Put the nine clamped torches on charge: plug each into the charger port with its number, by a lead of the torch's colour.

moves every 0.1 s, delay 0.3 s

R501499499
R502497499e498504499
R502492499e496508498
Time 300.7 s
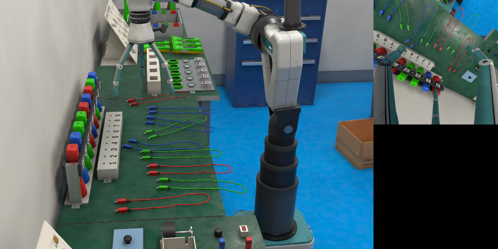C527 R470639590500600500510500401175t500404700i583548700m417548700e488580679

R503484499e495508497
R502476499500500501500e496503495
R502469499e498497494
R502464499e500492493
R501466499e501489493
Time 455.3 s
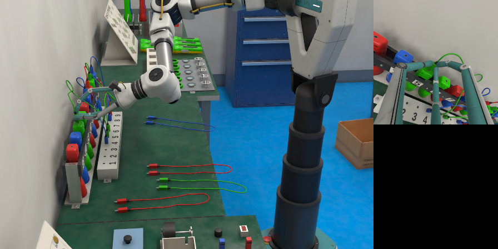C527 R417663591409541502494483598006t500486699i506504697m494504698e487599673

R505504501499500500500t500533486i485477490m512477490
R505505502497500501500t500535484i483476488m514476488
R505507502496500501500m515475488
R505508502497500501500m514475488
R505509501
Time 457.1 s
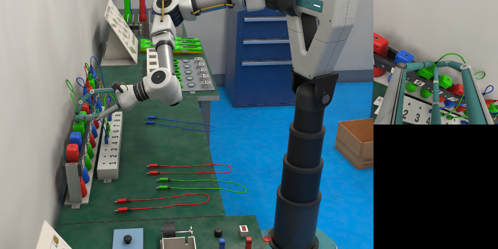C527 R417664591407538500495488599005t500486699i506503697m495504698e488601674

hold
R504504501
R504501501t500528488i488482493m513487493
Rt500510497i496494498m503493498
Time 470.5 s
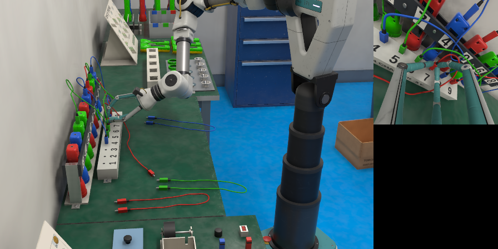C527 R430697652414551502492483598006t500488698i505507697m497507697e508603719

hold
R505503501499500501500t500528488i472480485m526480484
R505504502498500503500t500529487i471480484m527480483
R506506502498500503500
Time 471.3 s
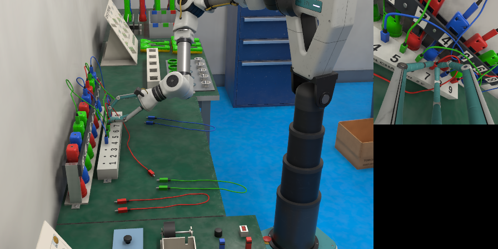C527 R430698652412548501493485599006t500488698i505507697m497507697e508604719

hold
hold
R504503501
R504501501t500522491i478484488m521484488
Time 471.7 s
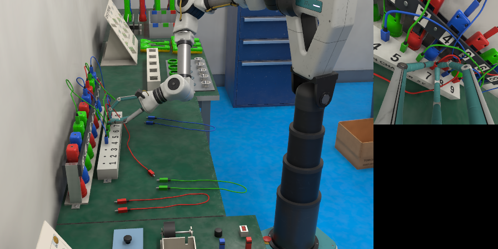C527 R430699652412547500493486599006t500488698i505507697m497507697e508605718

Rt500508498i492494497m507494497
Rt500499500i500500501m499500500
Rt500499500i501501500m499501500
Rt500499500i501501500m499501500
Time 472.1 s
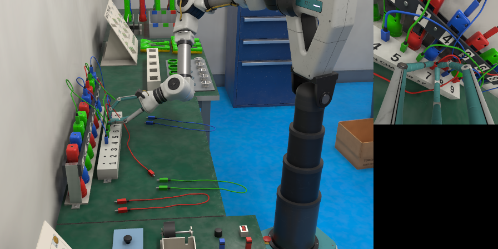C527 R431699652412547500493486599007t500487699i506507697m497507697e508605718

Rt500499499m499501499
Rt500500499i500500499
Rm499500500
R504497500t500498500i502500500m497501501
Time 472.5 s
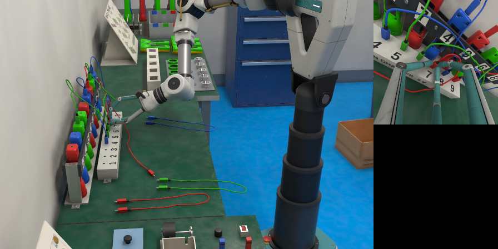C527 R431699652412548500493486599012t500484698i508509698m495508697e508605718

R513491499t500494501i506501502m491503502
R524484498t500494501i508501502m489502502
R539476494t500498501i507501502
R550471489i504501501m495500501
R558466480e503497505
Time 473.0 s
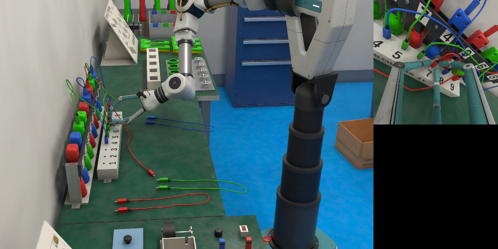C527 R434698652412548500493486599024t500479699i514510699m487511698e509605720

R560464471
R558463461496502501500t500499500i501500500
R555465453491505500500
R548467445484510498500
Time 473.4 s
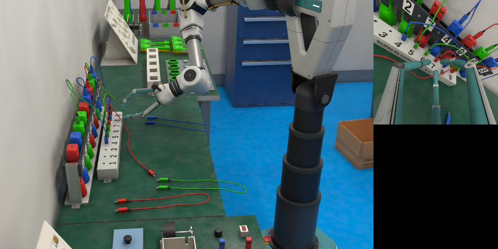C527 R450688647412548500492486599029t500479700i518511699m482510699e511604721

R541469440478514495500
R532471435475517486500
R525474433474519478500e477510453
R517477432475522470500
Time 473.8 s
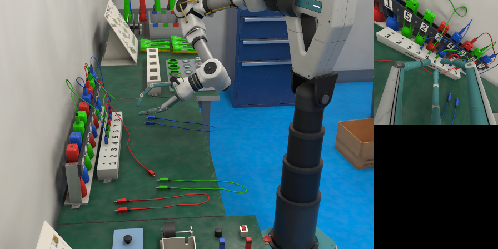C527 R466678631413550500501500600030t500478700i518511699m482510699e505611711

R511481433476524465500
R506489434478526462500
R502496438480528460500
R498509442485528459500
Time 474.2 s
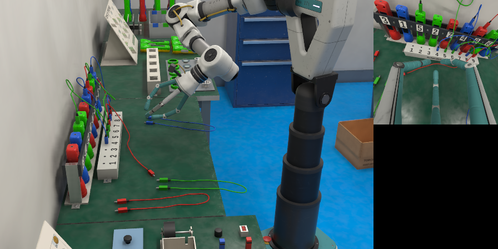C527 R473673610431572502527524593030t500478700i518511699m482510699e497614695

R495521447489526458500
R494536457493520461500
R494547468496512467500
R497549481497506478500
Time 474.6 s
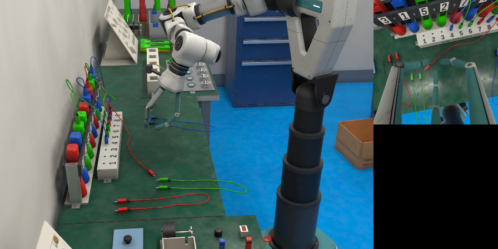C527 R474676591468595502564520575030t500478700i518510699m482511699e493614680

R499544489498502488500
R500530495499500495500
hold
hold
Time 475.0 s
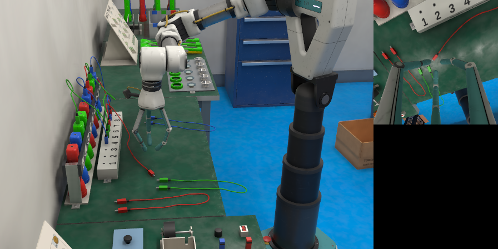C527 R474691583498600500575501566030t500478700i518510699m482510699e493619672

R502501500
hold
hold
R500517506
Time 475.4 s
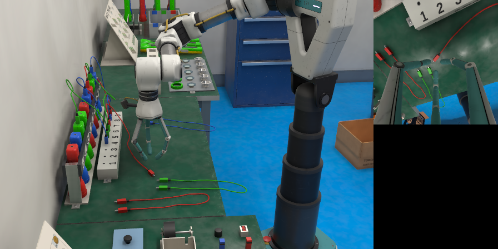C527 R474695582500600500574500567030t500478700i518510699m482510699e494620672

R500534511
R500541511
R500536507500499500500
R501526502
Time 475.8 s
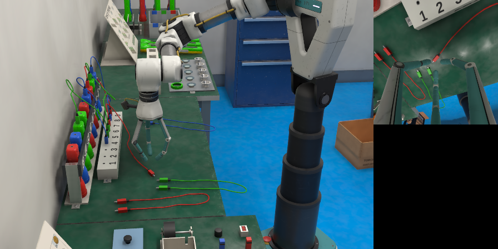C527 R474700583500600500574500567030t500478700i518510699m482510699e495622673

R501518500
R502511500
R501506500t500503500i498499500m502499500
Rt500505500i496498500m504498500
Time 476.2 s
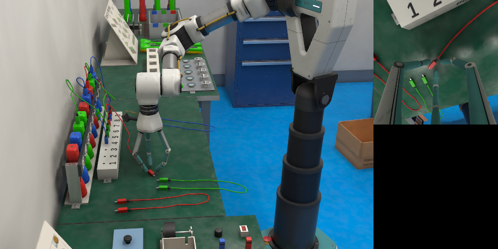C527 R474710585500600500574500567030t500478700i518510699m482510699e497626673

R501501499t500505500i496498500m504498500
Rt500505500i496497500m504498500
Rt500505500i496497500m504498500
Rt500505500i496497500m504497500
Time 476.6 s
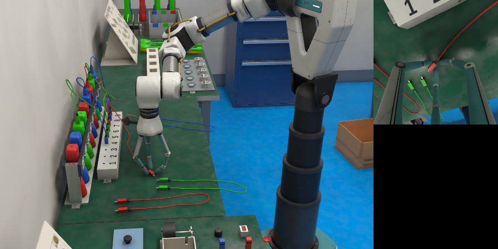C527 R474711585500600500574500567022t500483700i515509699m485509699e497626673

Rt500505500i496498500m504497500
Rt500501500i499500500m499500500
Rt500510496i489494495m511493495
Rt500519492i479487490m522487489
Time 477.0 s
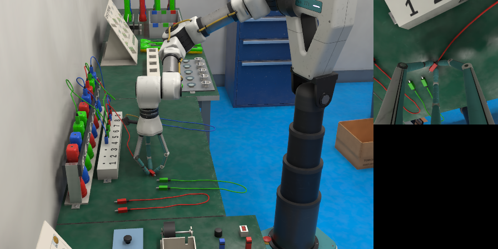C527 R473711585500600500574500567014t500486700i512507700m489507700e497626673

Rt500526489i473482486m530481485
Ri477482488m523481488
Rt500523491m520481489
Rm519480488
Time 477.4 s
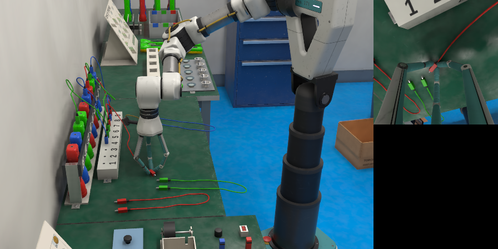C527 R474712585500600500574500567006t500488699i506506698m496507697e497626673

Rt500524490i478482488
hold
Ri479481488m519479488
R502498500
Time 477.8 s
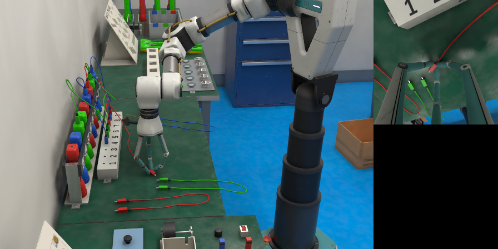C527 R474712585500600500574500567006t500488699i506506697m496506697e497626673

R501487501i480481488m518478488
R500474502
R495457505500500501500t500518494i489486494m509483494
R493445510500498503500i490486494m508484494
R489439516501494510500m508483494
